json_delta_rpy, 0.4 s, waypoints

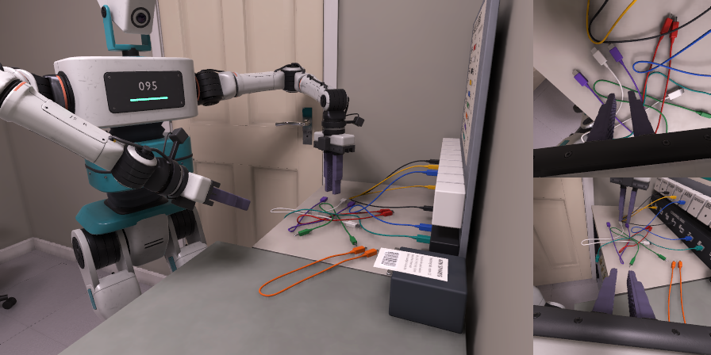R 425 56 928, 0 87 -50, 100 0 0, 19. L 416 413 872, 0 -1 -100, 97 -23 1, 23. Base. Camera 1013 -391 1193, -71 64 -27, 68 73 -4

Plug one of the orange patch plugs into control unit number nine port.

{"right": {"position": {"x": -0.1, "y": 0.2, "z": 0.1}}, "left": {"position": {"x": -21.2, "y": -54.2, "z": 10.8}, "rotation": {"roll": 0.6, "pitch": 0.3, "yaw": -25.7}}}
